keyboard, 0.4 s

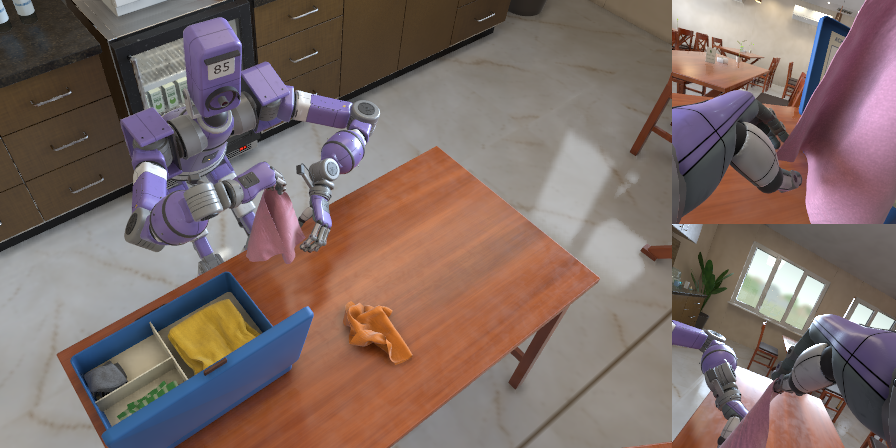R -118 1079 1026, 37 80 47, 70 -57 42, 0, tips 13 41 126, 22 50 126, 3 48 127, -13 47 122. L -57 1331 1050, -59 57 -58, -56 23 80, 40, tips 15 -19 125, 21 -74 125, 4 -74 126, -12 -75 121. Base. Camera 1486, 3 77 64, 100 -3 0

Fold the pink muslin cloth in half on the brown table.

L> x16 thumb 0 -8 0 index 0 6 1 middle 0 8 0 ring 0 7 0
